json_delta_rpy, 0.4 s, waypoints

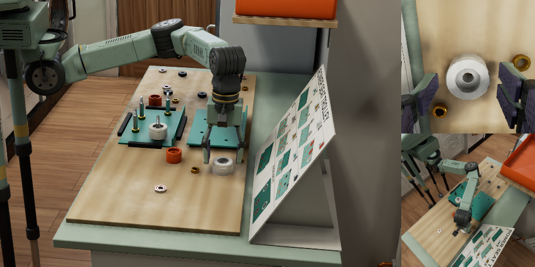R 713 -311 56, 0 0 -100, -99 12 0, 66. Base. Camera 617 -1782 796, 2 91 -42, 100 -2 2

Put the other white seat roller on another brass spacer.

{"arm": {"position": {"x": 0.5, "y": 0.2, "z": -10.6}, "rotation": {"roll": 0.0, "pitch": -0.1, "yaw": 0.0}, "grip": 0.33}, "base": {"forward": -0.1, "left": 0.0, "turn_left": 0.0}}
